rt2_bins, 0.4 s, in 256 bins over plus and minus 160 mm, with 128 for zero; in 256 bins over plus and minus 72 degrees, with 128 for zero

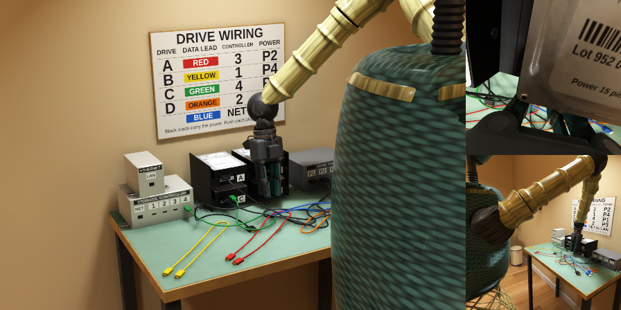R 711 -144 52, -15 2 -99, -9 -100 0, 23. Base. Camera -493 692 619, 82 -49 -30, -52 -85 -3

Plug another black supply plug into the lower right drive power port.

0 130 129 129 128 128 128 225 128 128 128
